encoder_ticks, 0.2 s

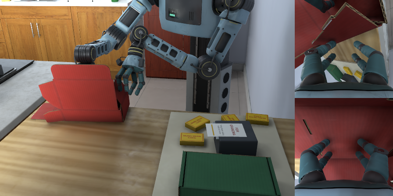R joints 44 11 -40 67 36 -87 -98, 579 -99 21, 16 13 -98, -63 78 0, 64, tips 18 -40 131, 19 40 131, -19 40 131, -19 -40 131. L joints 20 -7 -46 103 -25 -108 40, 471 26 103, 53 24 -82, -84 1 -54, 40, tips 19 30 131, 19 -26 130, -19 -29 131, -19 29 131. Torso joints 757. Base. Camera 1214 876 616, -63 -64 -44, -70 72 -3
2554,2173,1592,2813,2455,1060,937,64,18,-40,131,19,40,131,-19,40,131,-19,-40,131,2274,1973,1524,3223,1768,824,2501,40,19,30,131,19,-26,130,-19,-29,131,-19,29,131,757,0,0,2048

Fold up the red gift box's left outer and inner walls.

2544,2174,1589,2808,2451,1080,933,66,19,-38,131,19,43,133,-19,40,131,-19,-40,131,2331,1970,1518,3164,1833,811,2362,53,19,31,132,19,-39,131,-19,-32,131,-19,31,132,756,0,0,2048
